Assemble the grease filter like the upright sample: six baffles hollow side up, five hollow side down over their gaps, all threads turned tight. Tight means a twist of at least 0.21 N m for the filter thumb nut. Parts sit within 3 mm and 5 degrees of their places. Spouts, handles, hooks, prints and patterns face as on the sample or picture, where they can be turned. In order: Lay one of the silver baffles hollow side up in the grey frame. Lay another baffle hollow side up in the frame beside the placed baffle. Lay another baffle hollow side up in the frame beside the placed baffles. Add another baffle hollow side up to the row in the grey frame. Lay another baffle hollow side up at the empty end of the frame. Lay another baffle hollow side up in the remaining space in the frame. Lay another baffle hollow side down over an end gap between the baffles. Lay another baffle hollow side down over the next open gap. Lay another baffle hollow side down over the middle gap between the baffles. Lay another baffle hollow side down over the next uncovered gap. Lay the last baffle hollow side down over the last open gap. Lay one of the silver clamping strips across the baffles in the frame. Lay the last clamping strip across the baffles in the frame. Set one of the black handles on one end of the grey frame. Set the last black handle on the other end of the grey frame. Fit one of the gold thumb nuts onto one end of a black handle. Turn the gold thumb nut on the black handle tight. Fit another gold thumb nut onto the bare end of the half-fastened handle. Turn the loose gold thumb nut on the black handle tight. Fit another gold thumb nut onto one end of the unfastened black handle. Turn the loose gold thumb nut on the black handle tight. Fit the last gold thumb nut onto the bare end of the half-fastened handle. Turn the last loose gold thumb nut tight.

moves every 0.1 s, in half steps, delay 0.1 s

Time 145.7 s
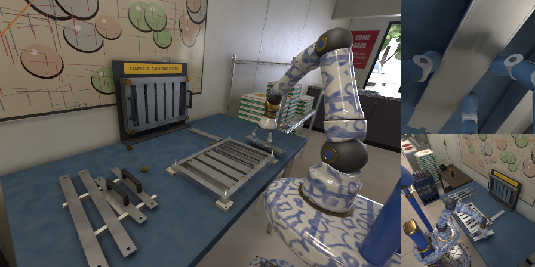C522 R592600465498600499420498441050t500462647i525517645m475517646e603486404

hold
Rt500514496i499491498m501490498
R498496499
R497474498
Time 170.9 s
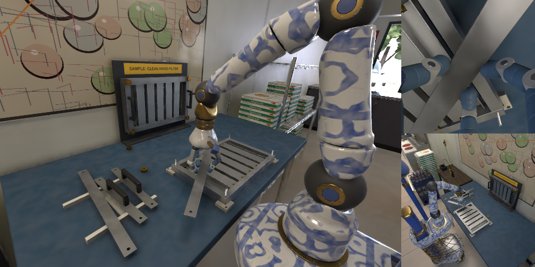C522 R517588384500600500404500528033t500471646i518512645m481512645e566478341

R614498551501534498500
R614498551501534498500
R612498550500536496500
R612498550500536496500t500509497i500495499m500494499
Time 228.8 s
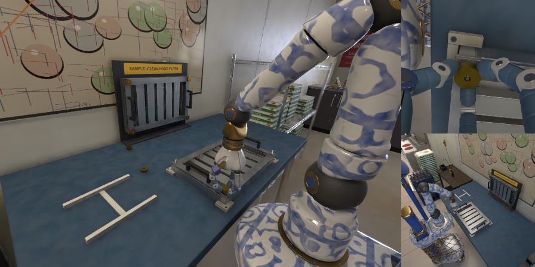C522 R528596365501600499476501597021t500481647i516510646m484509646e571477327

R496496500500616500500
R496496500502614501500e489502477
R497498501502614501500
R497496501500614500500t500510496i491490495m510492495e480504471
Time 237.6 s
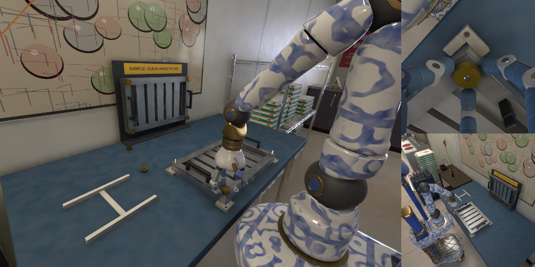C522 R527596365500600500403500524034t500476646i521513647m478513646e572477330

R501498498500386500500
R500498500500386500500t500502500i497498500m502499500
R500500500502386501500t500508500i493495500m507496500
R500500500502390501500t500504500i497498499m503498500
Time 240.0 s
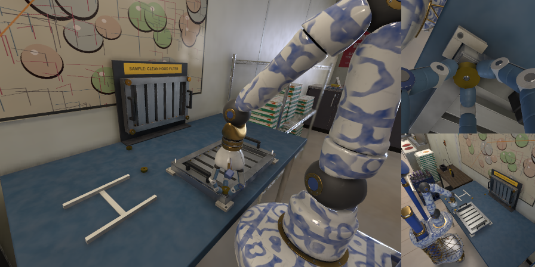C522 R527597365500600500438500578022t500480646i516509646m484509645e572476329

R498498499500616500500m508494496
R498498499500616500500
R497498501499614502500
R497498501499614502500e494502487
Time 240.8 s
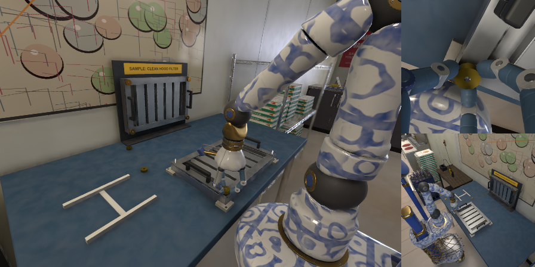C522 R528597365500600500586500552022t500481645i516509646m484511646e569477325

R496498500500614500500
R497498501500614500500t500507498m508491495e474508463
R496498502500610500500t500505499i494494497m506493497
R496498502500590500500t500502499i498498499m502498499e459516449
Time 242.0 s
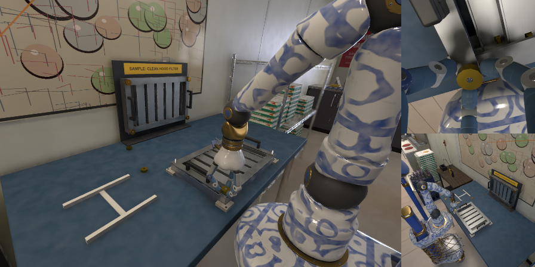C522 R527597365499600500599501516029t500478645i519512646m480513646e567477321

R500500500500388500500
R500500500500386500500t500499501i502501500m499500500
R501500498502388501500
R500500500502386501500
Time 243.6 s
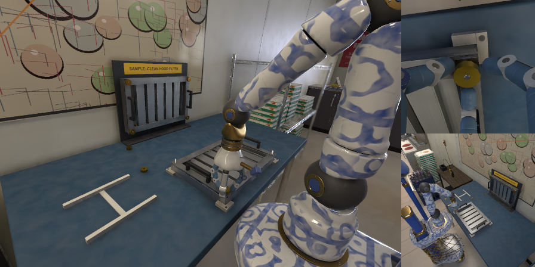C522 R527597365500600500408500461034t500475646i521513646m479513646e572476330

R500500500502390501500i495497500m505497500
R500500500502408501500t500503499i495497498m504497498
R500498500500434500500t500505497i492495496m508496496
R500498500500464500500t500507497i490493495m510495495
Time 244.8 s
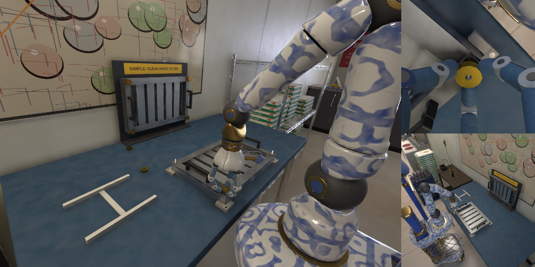C522 R527597365500600500437500422022t500480646i518509646m486510645e573476330

R500500500500614500500
R500500500498612499500
R500498500498614499500e494502494
R500498500500614500500
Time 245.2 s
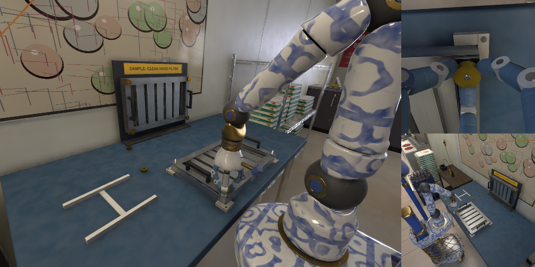C522 R527597365500600500400500495022t500480646i517509646m485509645e572477330

R500498500500614500500
R500500500500614500500
R498500499498616499500
R498498499500616500500
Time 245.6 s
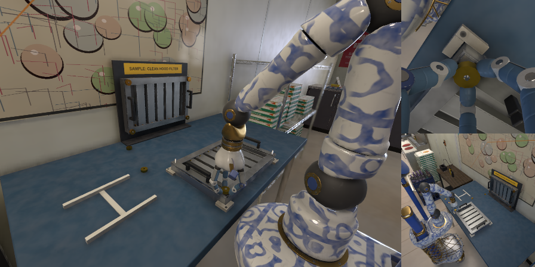C522 R527597365501600500430501571022t500479646i516509646m484508646e571477329

R498498499500616500500
R497498498499614502500
R498500499499614502500
R498500499500614500500t500508497i495495497m508493496e491500488
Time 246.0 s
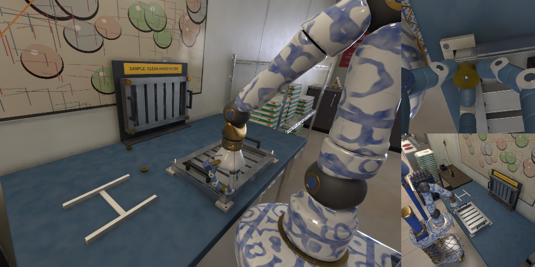C522 R527597365500600500508500600022t500480646i515509646m483509646e571477328

R497498498500614500500
R496498500500614500500
R497498501500614500500i494493496
R497498501500614500500
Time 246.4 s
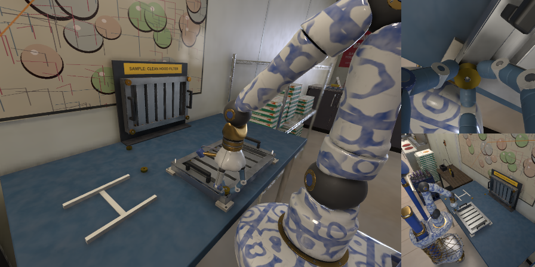C522 R528597365500600500580500560022t500481646i516510646m483510646e569477326

R496498500500614500500e484504476
R496498500499614502500
R494498501500614500500
R496498502500610500500t500505498i495495497m506493497e465512455
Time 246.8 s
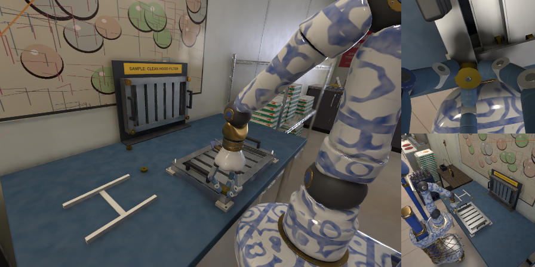C522 R528597365500600500598500480022t500481645i517510646m484510646e565478320

R496498502500590500500t500502499i498498499m502497499
R496498502502562501500t500499500i500501500m499500500e458518450
R496498502502512501500t500498500i500501500m498500500
R497500501500462500500t500497500i501500500m498500500
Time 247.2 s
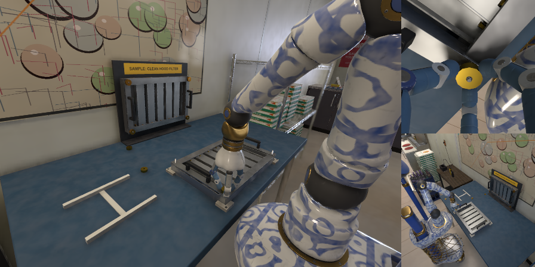C522 R527597365500600501581500441026t500480646i518512647m482512647e558481312

R499500502500420500500t500497500i501500499m498500499
R499500502500394500500i501499499
R500500500500384500500i501500499
R502500501500382500500m498501500
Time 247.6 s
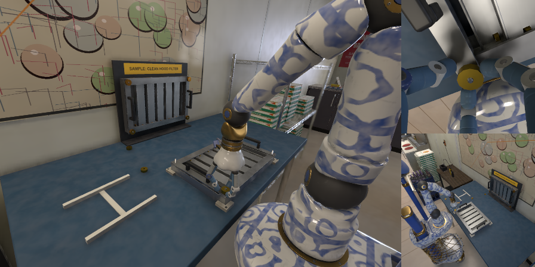C522 R527597365500600500600500508029t500478646i519512646m480512646e566477322

R502500501502384501500t500499500i501501500
R500500500502382501500
R500500500500382500500t500499501i501500501
R500500500500382500500t500499501i501500501
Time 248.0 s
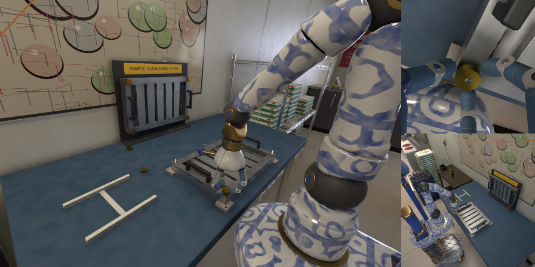C522 R527597365500600500559500581032t500477646i520512646m479513646e570477327

R500500500500382500500t500499501i501500501
R501500498500380500500t500499500i501500500
R500500500500382500500
R500500500500382500500
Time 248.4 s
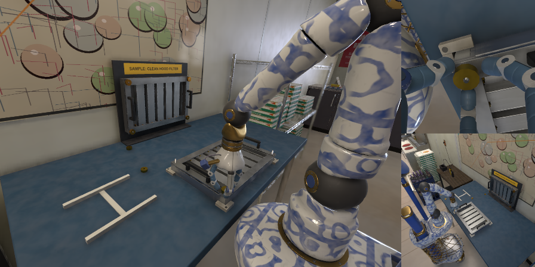C522 R527597365500600500475500597033t500475646i521512646m479513646e571476329

R500500500500382500500
R500500500500382500500
R500498500500382500500
R500498500500382500500
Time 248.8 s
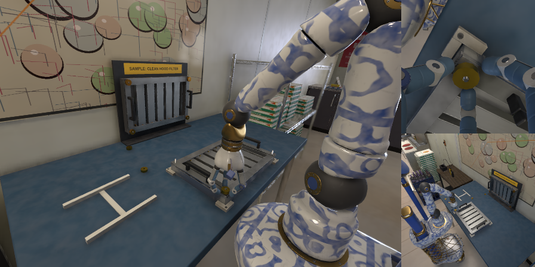C522 R527597365500600500410500543033t500475646i521512646m479513646e572476330

R500500500500382500500
R500500500500382500500
R500500500500382500500
R502500501500382500500
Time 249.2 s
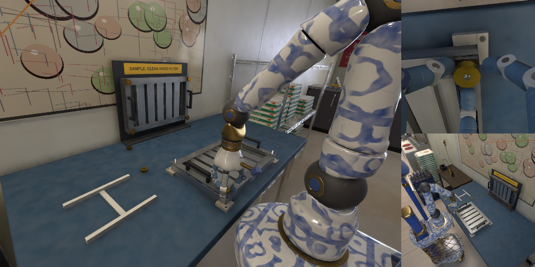C522 R527597365501600500409500458033t500475646i521512646m479512646e572476331

R502500501500382500500
R500500500500382500500t500502500i498499500m501499500
R500500500500380500500t500508500i493496500m506496500
R500500500499386502500t500504500i497498500m503498500
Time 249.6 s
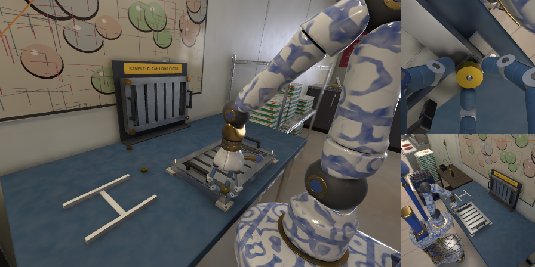C522 R527597365501600500475500403029t500478646i520512647m480511646e572476331

R501500498501408503500t500502499i496497498m504498499
R500498500502432501500t500503497i493496495m506497496
R498498499500464500500t500506496i491495495m508496495
R496498500500486500500
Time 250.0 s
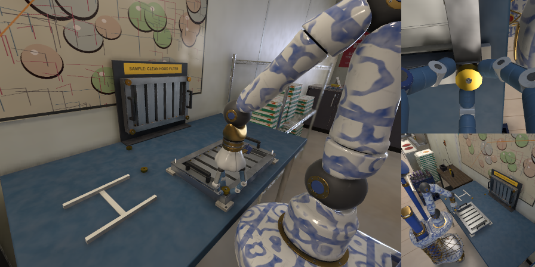C522 R528597365500600500525500403026t500477646i516510645m481510646e573476331

Rt500508497i494496497
R494498499
hold
Ri494496497m510496496
R494498499499516502500t500514494i487492493m517492492
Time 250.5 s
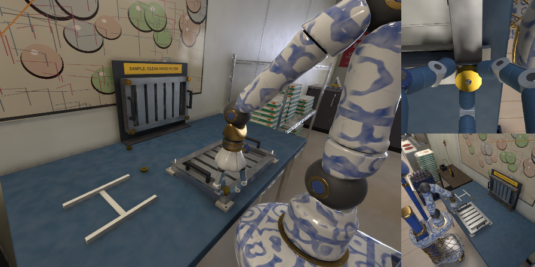C522 R528597365501600500526500403026t500477646i516509644m480510645e573476331

R494498499499538502500t500520490i480488487m524488486
R496498500500568500500t500520490i479488487m523487486
R496498500500594500500t500516492i477490486
R497496501500608500500i475492486m520486487
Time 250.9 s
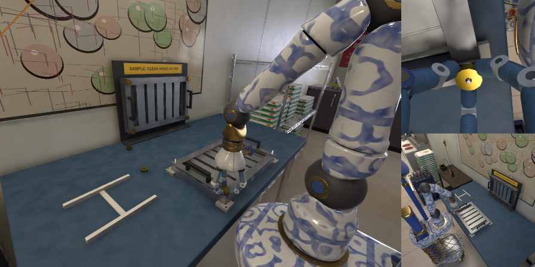C522 R527597365501600500490500400021t500482644i518505644m485511645e572476331

R497496501500614500500i474494486m518485487
R497498501500612500500i474495486e496502491
R497496501500614500500
R496496502500614500500
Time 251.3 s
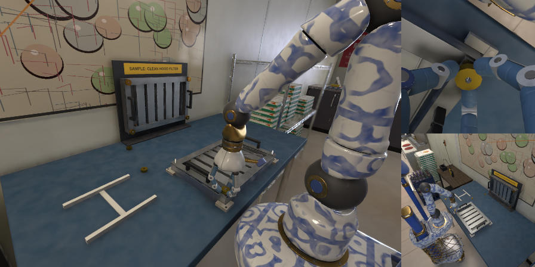C522 R528597365501600500421500438021t500481645i517506644m485510645e572477330

R496498502500612500500
R496496502500614500500i474495485m519485486
R496496502500614500500
R496496502500612500500i474496485
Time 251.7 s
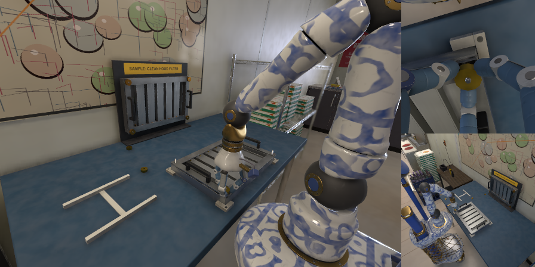C522 R527597365501600500401501515021t500481645i516506644m484509645e572477330

R496496502500614500500
R498496503500614500500
R498496503500616500500i476494486m522488486
R498496503500614500500
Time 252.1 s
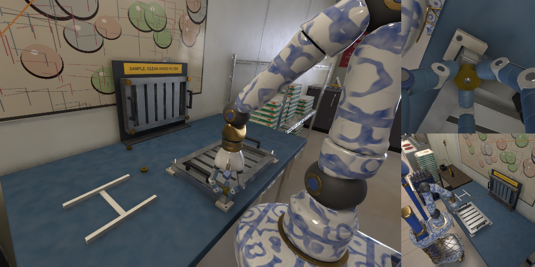C522 R527597365500600499444501583021t500481645i515508644m483508645e571477330

R498496503500614500500e495500485
R499496502500614500500
R499496502500612500500t501514493i475499487m520483486
R501496503500598500500t501514493i474501486m518480485
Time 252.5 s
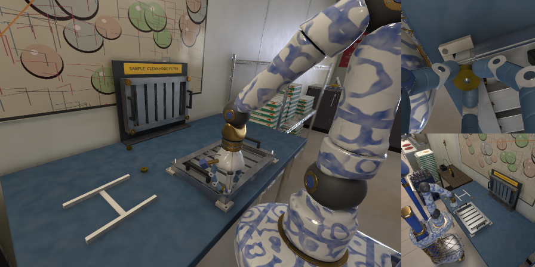C522 R527597365500600499522501598020t500482644i516504643m486514645e570477328

R502496501500578500500
R500496500500554500500t501513493i473503486m517477485
R500496500500536500500
R500500500500498500500t501513494i472505486m515474485
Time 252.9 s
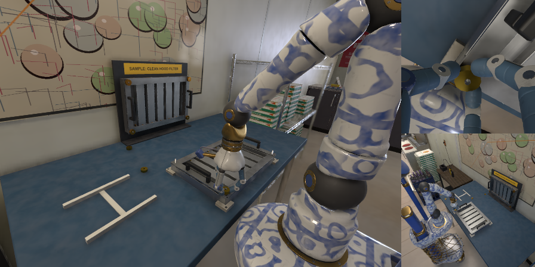C522 R527597365500600499566501575020t500482644i515503643m487516645e570477327

hold
R503498499t501513494i473507487m514472485
hold
Rt501513493m515472484
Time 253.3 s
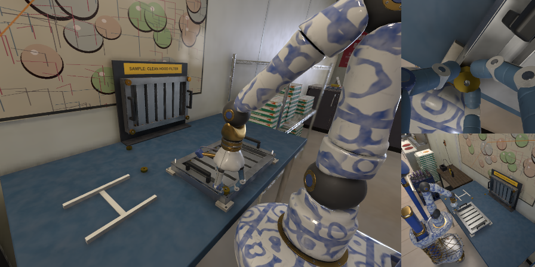C522 R527597365500600500563501577019t500482644i514504643m485515645e570477328

Rt501512494i476503488m517475485
Rt500505498i489500496m509490495
R504498498t500499500i500501500m500500501
R504496498i501501500m499500500
R501496498t500499500i500502500m498500500
R501494498t500498500i500502500m497500500
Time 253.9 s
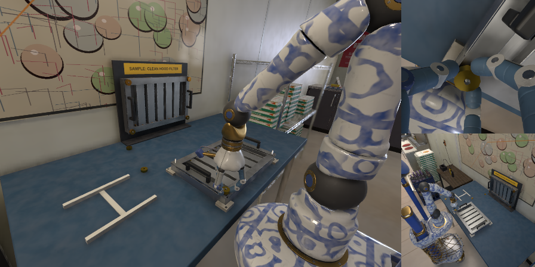C522 R527597365500600500564501577024t500480645i517503644m484516646e570477327

R500490500m498500500
R500482500i499502499
R500474500t500501500m501500500
R495468492500492500500t500497500i504504500m497500500
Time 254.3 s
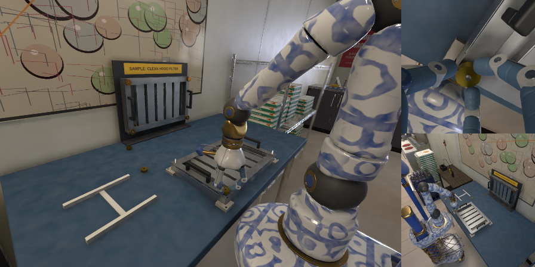C522 R527594365500600499564501577026t500479645i517505644m482516646e570477321

R485464482500482500500t500495501i506506502m495499500
R468474461500460500500i506506503
R447488437500434500500t500496501i504505502m496499500
R435498422500418500500m498499501
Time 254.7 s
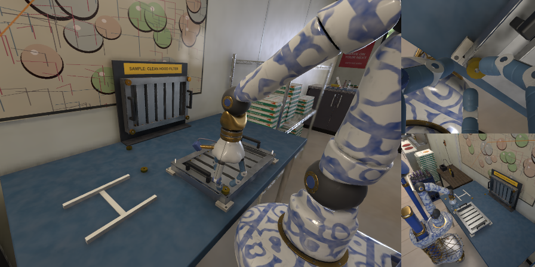C522 R522588359500600500546500589035t500474646i522511646m478515646e572478316

R428500415500412500500i501502501
R426500414497410501500m499499501
R426500414497408501500
R426500414499410502500
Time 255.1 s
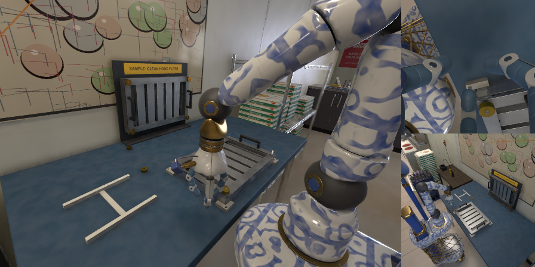C522 R507588341501600500482500598039t500473646i524514647m476514647e569477331

R424500413498410503500
R424502413496410502500e406540602
R427502413499410502500e395548571
R428502415499412502500
